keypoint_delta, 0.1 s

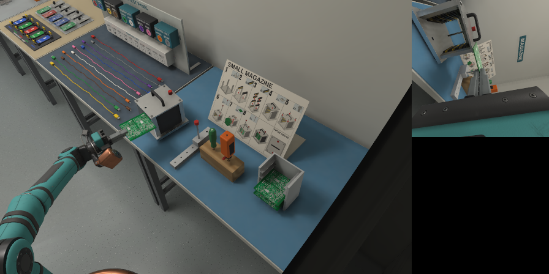R -414 972 877, 83 1 56, 0 -100 1, 0. Base. Camera 1142, -6 76 65, 100 8 0

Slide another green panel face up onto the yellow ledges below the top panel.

R448544544502497497502497496 B500500500
